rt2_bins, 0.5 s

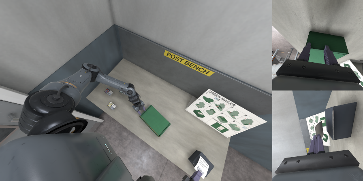R 351 -449 134, 100 -7 -6, -6 0 -100, 0. L 344 129 90, 2 -51 -86, 100 3 1, 45. Base. Camera 199 45 943, 26 30 -92, 76 -65 0

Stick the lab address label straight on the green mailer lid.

0 125 210 133 127 132 133 255 128 128 128 128 128 128 131 128 128 128
